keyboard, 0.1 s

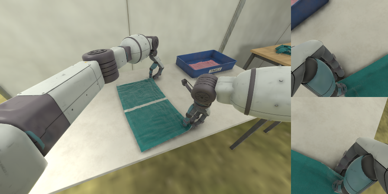R 224 516 355, -37 92 -13, 86 40 31, 18, tips 21 39 153, 30 77 154, 6 77 154. L 59 518 795, -37 92 -14, -86 -40 -32, 18, tips 21 -39 153, 30 -77 154, 6 -77 155. Base. Head 26 43. Camera 548, 0 68 73, 100 0 0

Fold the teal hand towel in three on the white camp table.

R> d2 w1 l1 z5 thumb 0 -2 0 index 0 2 0 middle 0 2 0 L> d2 w1 l1 z5 thumb 0 1 0 index 0 -2 0 middle 0 -1 0
